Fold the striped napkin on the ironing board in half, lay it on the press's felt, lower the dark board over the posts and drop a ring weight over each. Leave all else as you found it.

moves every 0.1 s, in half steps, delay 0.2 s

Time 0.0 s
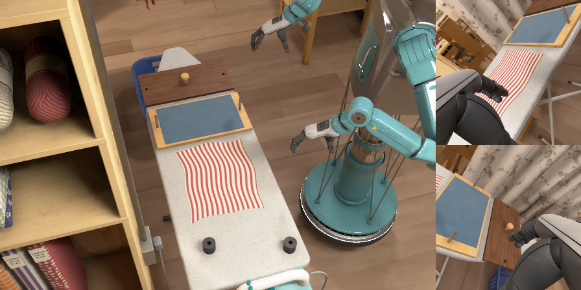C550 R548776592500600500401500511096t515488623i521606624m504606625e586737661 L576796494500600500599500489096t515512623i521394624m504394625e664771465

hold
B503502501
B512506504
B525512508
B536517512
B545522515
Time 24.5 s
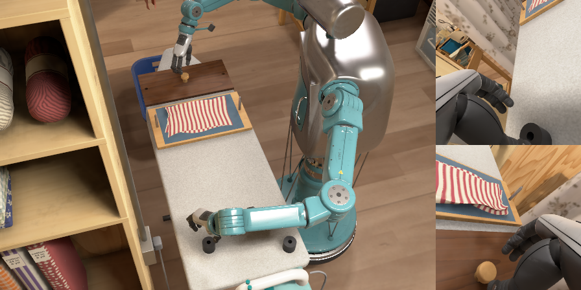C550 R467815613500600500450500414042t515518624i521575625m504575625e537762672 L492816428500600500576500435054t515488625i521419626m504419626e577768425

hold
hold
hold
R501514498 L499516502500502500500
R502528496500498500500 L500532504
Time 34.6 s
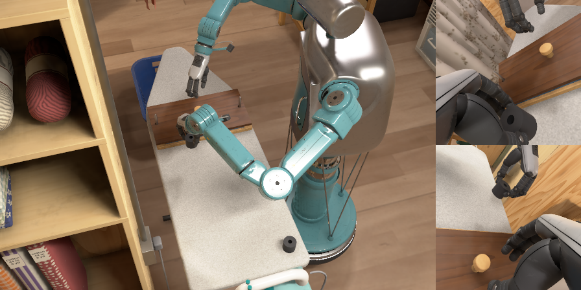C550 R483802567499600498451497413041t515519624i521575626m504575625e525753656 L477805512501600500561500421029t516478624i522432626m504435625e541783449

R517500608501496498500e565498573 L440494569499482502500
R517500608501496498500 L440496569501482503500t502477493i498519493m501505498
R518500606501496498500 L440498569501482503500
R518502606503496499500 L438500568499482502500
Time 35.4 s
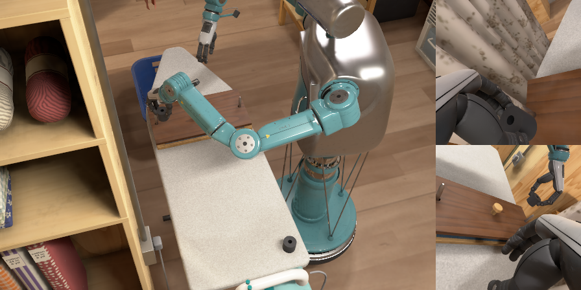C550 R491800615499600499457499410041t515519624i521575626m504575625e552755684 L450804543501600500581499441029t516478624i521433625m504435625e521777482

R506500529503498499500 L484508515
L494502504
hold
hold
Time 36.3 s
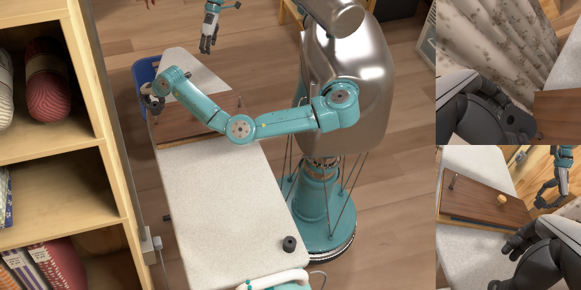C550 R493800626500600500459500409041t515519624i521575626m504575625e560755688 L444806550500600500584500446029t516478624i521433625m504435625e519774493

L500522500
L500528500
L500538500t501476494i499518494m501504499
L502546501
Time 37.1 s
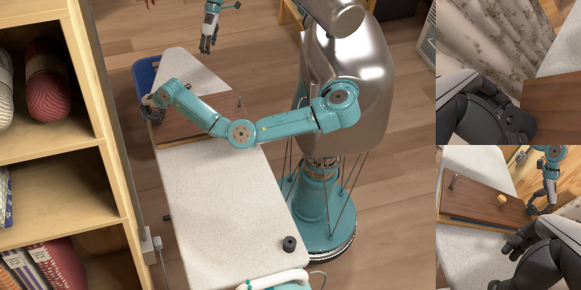C550 R493800626500600500459500409041t515519624i521575626m504575625e560755688 L443818550500600500584500446030t515478624i520433625m505435626e521780494

Lt500494499i500505499m500501500
Lt500501500i500499500m500499500
Lt500501500i499498500m500498500
Lt500501500i499498500m500498500
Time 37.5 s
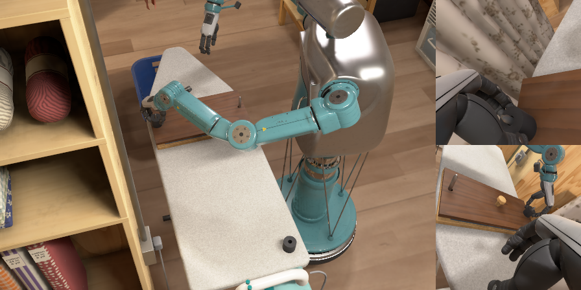C550 R493800626500600500459500409041t515519624i521575626m504575625e560755688 L443821550500600500584500446030t515479624i520433625m504435626e521781493

Lt500502500i500498500m500497500
Lt500505500i500495500m500493500
Lt501509500i501490500m500487500
Lt501506500i501491500
hold
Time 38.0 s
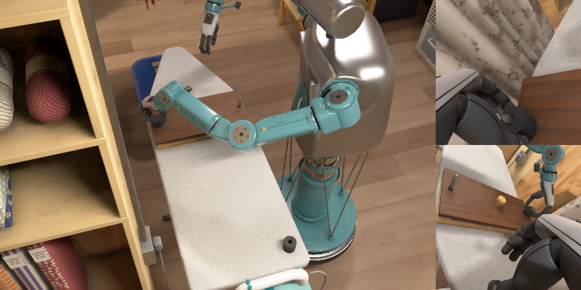C550 R493800626500600500459500409041t515519624i521575626m504575625e560755688 L443821550500600500584500446038t514482625i520429626m504430626e521781493

Lt500499500
Lt500499500
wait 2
L500474500
L502446496
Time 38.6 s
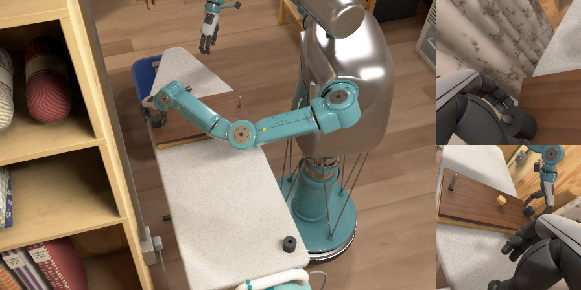C550 R493800626500600500459500409041t515519624i521575626m504575625e560755688 L443821550500600500584500446053t515487625i521420626m504419626e521781493

L512424484
L529424467500502500500
L552450443500504500500
L568482424501506498500
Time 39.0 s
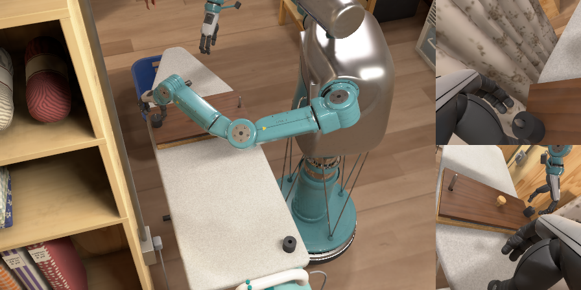C550 R493800626500600500459500409041t515519624i521575626m504575625e560755688 L444812548500600500584500446053t515487625i521420626m504419626e520777491

L576498415499506497500
L578502416499506497500
L578502416501506498500
L576502415501506498500
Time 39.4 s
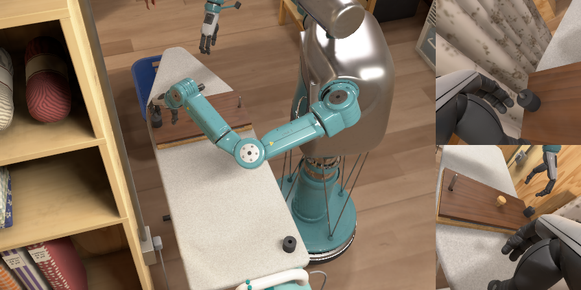C550 R493800626500600500459500409041t515519624i521575626m504575625e560755688 L457805534499600500582501443053t515487625i521420626m504419626e526780472

L576502415499506497500e568498409
L578502416499506497500
L578502416501506498500
L578502416501506498500
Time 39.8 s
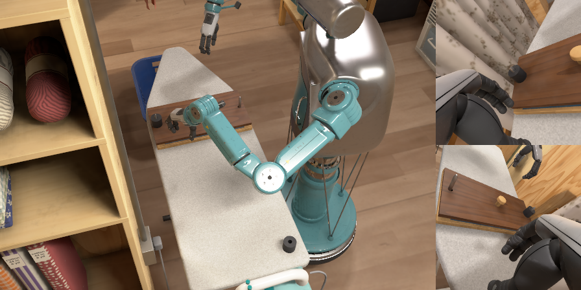C550 R493800626500600500459500409041t515519624i521575626m504575625e560755688 L473805516500600500580501440053t515487625i521420626m504419626e539783452

L576502415499506497500
L576502415499506497500
L576502415501506498500
L576502415501506498500
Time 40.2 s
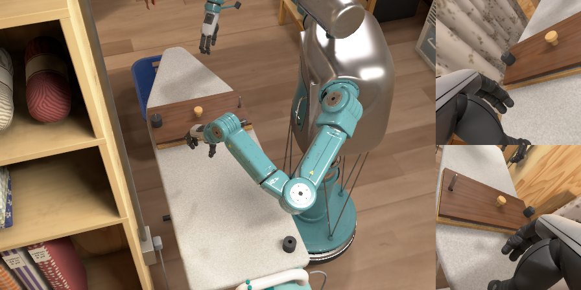C550 R493800626500600500459500409041t515519624i521575626m504575625e560755688 L490805498500600500577500436053t515487625i521420626m504419626e558779435

L576500415500506500500
L576500417500506500500
L576498417499506497500e599358506
L575498414499506497500e591392519
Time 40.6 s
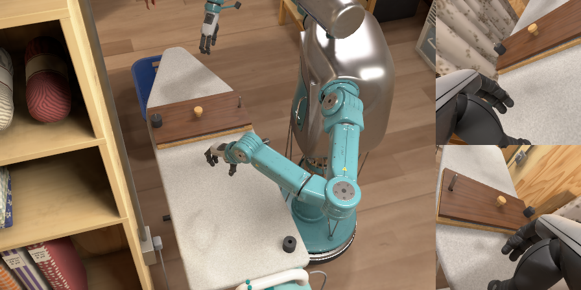C550 R493800626500600500459500409041t515519624i521575626m504575625e560755688 L506805480500600500574500433053t515487625i521420626m504419626e583759423

L575498414500506500500e588430525
L575500414
L576500415500506500500
L576502415
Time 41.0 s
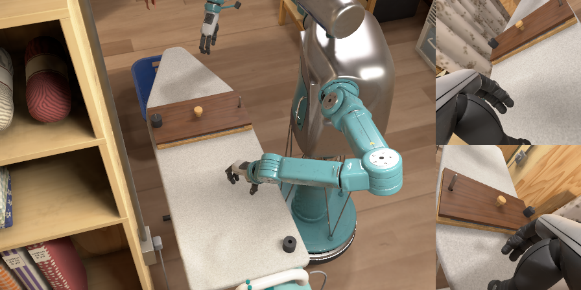C550 R493800626500600500459500409041t515519624i521575626m504575625e560755688 L522805462500600500571500430053t515487625i521420626m504419626e603735426

L576512417499508497500
L575522418499508497500
L570536423498506499500
L565546429498506499500
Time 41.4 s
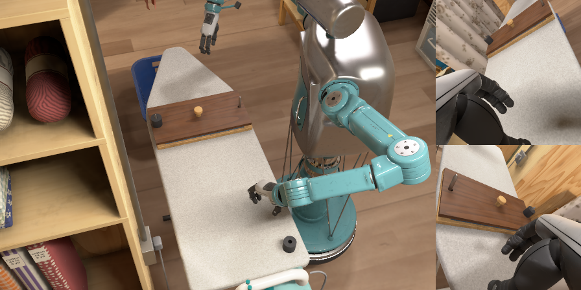C550 R493800626500600500459500409041t515519624i521575626m504575625e560755688 L538806444500600500569501427053t515487625i521420626m504419626e618732431

L552542443
L535534459
L518518480501502498500
hold
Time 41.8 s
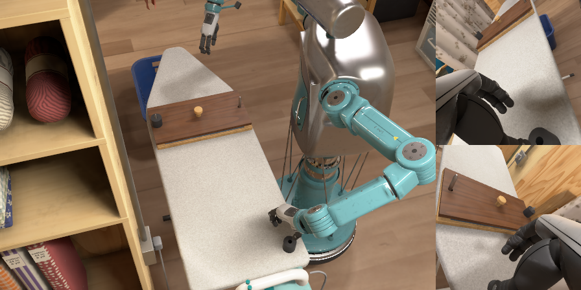C550 R493800626500600500459500409041t515519624i521575626m504575625e560755688 L552814429500600500566500425053t515487625i521420626m504419626e624736433

L500500500
L500500500498500499500
hold
L499510502
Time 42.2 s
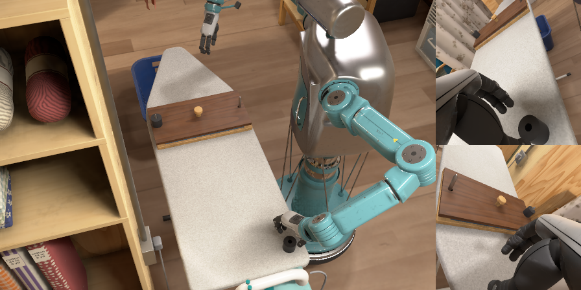C550 R493800626500600500459500409041t515519624i521575626m504575625e560755688 L554816427500600501565500424053t515487625i521420626m504419626e624737433

L498528504500502500500
L498540504
L499542502
L499538502
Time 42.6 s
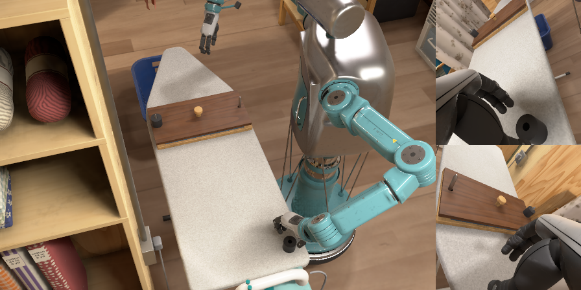C550 R493800626500600500459500409041t515519624i521575626m504575625e560755688 L554819427501600500565500424053t515487625i521420626m504419626e624738432

L500534500
L500524500
hold
L502502501
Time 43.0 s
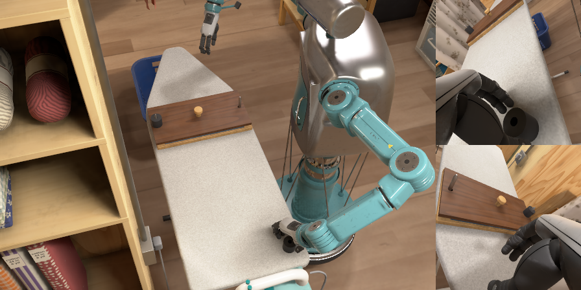C550 R493800626500600500459500409041t515519624i521575626m504575625e560755688 L554827427500600500564500424053t515487625i521420626m504419626e621741430

Lt500497500i500503500m500504500
L500500500t500495500i500505500m500506500
Lt500495500i500505500
Lt500495500i500505500m500506500
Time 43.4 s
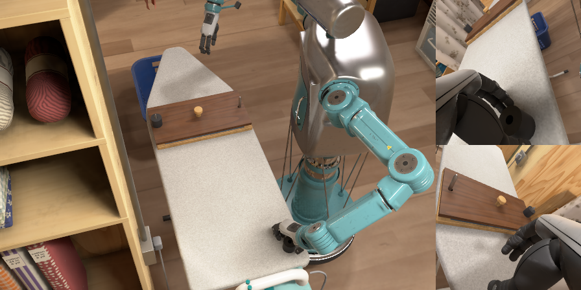C550 R493800626500600500459500409041t515519624i521575626m504575625e560755688 L554829427500600500564500424052t515487625i521420626m504420626e621742430

Lt500496500i500506500m500506500
Lt500496500i500506500m500506500
Lt500496500i500506500m500506500
Lt500501500i500501500m500506500
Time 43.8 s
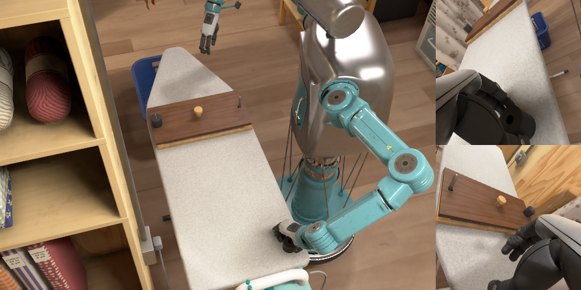C550 R493800626500600500459500409041t515519624i521575626m504575625e560755688 L554829427500600500564500424040t515481625i521426626m504427626e621742430

Lm500506500
Lt500493499i500505499m500502499
Lt501483497i500511498m500503498
hold
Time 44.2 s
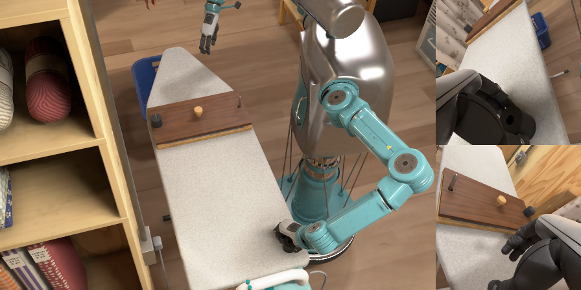C550 R493800626500600500459500409041t515519624i521575626m504575625e560755688 L554829427500600500564500424035t515482625i521429626m504433626e621742430

Lt501483496i499510497m500505498
Lt502482496i499511497
Lm500505498
hold
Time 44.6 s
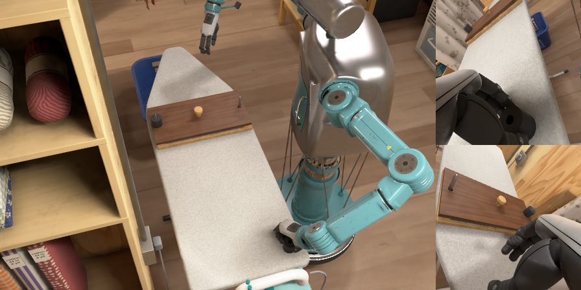C550 R493800626500600500459500409041t515519624i521575626m504575625e560755688 L554829427500600500564500424032t515479624i521431626m504433626e621742430

hold
hold
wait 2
L500474500
L498446504e514476511
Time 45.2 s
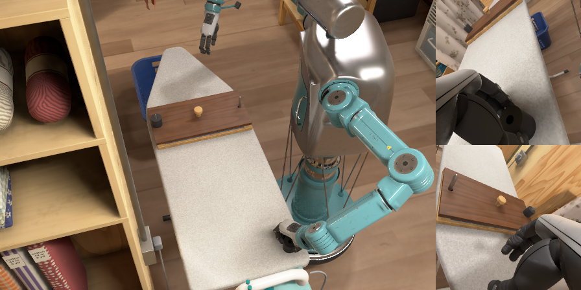C550 R493800626500600500459500409041t515519624i521575626m504575625e560755688 L554829427500600500564500424031t515479624i521431625m504434625e621742430

L490420520t501481495i500513496m500506498e516464517
L478410541500502500500t501482496i500512497m500505498e514462518
L464430565500504500500t501480495i499514496m501506498e502470510
L454456582500506500500t502477494i499515496
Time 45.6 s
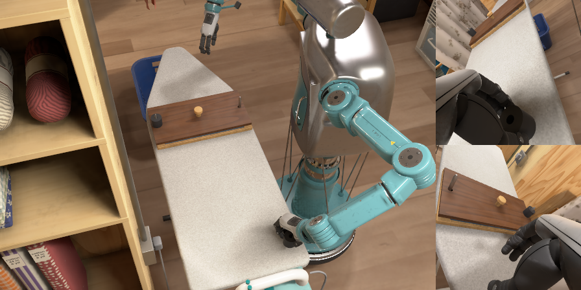C550 R493800626500600500459500409041t515519624i521575626m504575625e560755688 L553819429500600500564500424031t515478624i521431625m504434625e623737432

L449476593502506501500t502476493i499516495m501507497
L447486597502506501500
L446492598502506501500
L446492598
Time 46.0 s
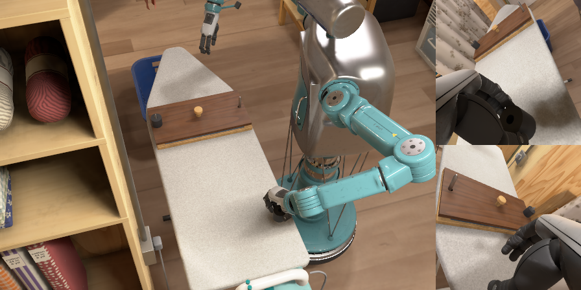C550 R493800626500600500459500409041t515519624i521575626m504575625e560755688 L545808445501600500562499421031t515478624i521431625m504434625e621733432

L448490599500504500500
L451490601500506500500
L455490603502506501500
L459490604502506501500
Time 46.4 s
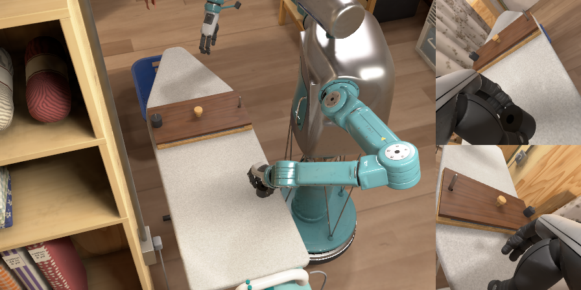C550 R493800626500600500459500409041t515519624i521575626m504575625e560755688 L533807466501600500559499419031t516478624i521431625m504434625e609734428

L464492607502506501500
L469492607502504501500
L473492607502504501500
L477492609501504503500
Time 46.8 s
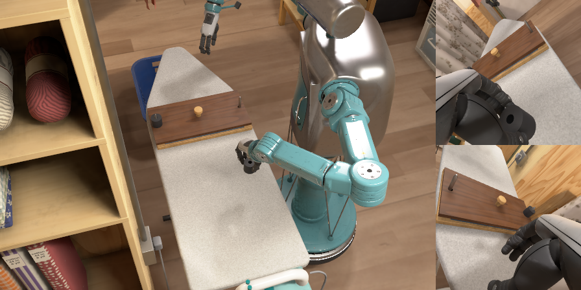C550 R493800626500600500459500409041t515519624i521575626m504575625e560755688 L525805488501600500554499416031t516478624i521431625m504434625e591748423

L484494612501504503500
L489494615502506501500
L496496614500506500500
L501496614500506500500
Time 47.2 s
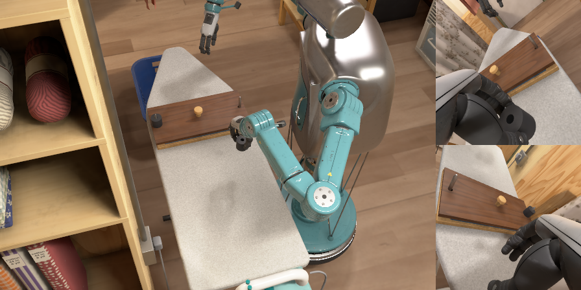C550 R493800626500600500459500409041t515519624i521575626m504575625e560755688 L520804511500600500552500414031t516478624i521431625m504434625e566776431

L504496613502506501500
L505496614502506501500
L506498612500506500500
L506498612500506500500
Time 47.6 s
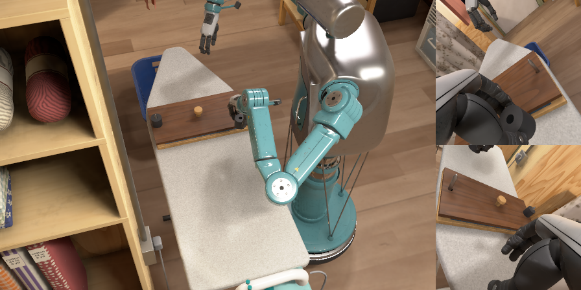C550 R493800626500600500459500409041t515519624i521575626m504575625e560755688 L519804535500600500548500412030t516478624i521431625m504434625e543787450

L507496610502506501500
L505496605
L504502580502504501500
L503508550
